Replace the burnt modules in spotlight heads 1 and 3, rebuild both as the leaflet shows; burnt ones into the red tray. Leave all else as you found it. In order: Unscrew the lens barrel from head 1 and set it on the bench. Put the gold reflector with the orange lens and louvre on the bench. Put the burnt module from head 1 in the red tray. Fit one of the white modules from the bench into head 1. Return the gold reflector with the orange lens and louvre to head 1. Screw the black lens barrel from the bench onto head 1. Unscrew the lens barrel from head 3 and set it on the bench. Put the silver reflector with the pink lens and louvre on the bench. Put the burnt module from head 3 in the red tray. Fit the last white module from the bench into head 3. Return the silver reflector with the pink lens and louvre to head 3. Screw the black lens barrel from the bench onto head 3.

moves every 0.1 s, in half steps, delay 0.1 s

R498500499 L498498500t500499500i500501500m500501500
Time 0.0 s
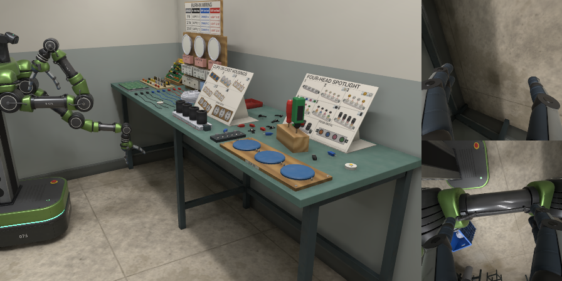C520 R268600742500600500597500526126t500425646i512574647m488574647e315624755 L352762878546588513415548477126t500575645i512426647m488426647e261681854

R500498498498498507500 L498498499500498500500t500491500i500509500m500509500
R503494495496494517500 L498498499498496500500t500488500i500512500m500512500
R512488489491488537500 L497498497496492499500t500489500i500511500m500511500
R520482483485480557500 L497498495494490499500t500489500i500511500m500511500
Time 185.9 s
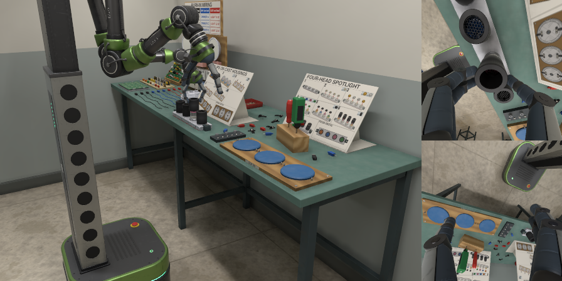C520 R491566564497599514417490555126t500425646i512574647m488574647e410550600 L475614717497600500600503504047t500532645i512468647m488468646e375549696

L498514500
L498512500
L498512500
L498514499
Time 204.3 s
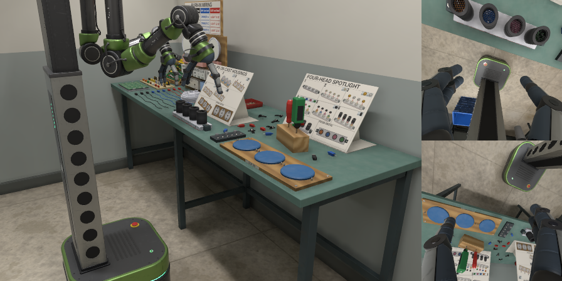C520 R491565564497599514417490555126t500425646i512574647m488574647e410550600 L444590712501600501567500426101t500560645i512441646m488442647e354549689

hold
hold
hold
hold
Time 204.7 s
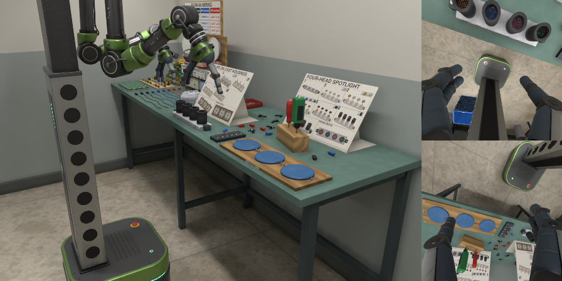C520 R491566564497599514417490555126t500425646i512574647m488574647e410550600 L441587712501600500567500426100t500559645i512441646m488442647e353549688

hold
hold
hold
hold
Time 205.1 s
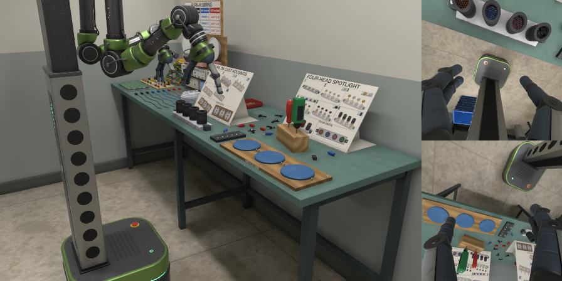C520 R491565564497599514417490555126t500425646i512574647m488574647e410550600 L441587712500600500567500426100t500559645i512441646m488442647e353549688

hold
hold
hold
hold
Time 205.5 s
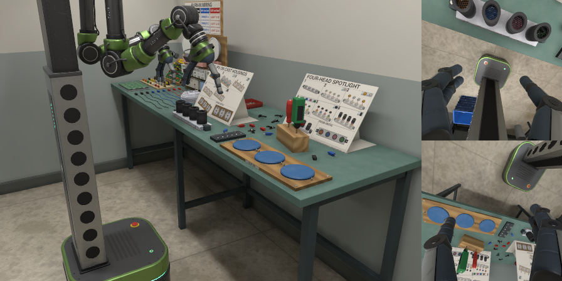C520 R491566564497599514417490555126t500425646i512574647m488574647e410550600 L441587712500600500567500426100t500559645i512441646m488442647e353549688

hold
hold
hold
hold
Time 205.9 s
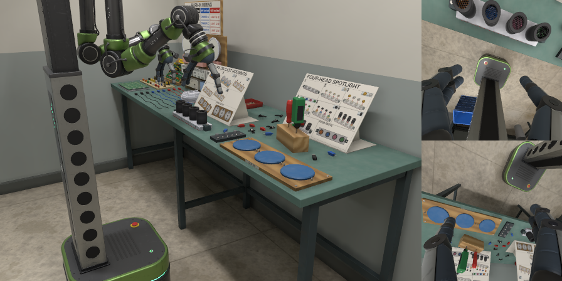C520 R491566564497599514417490555126t500425646i512574647m488574647e410550600 L441587712500600500567500426100t500559645i512441646m488442647e353549688

done
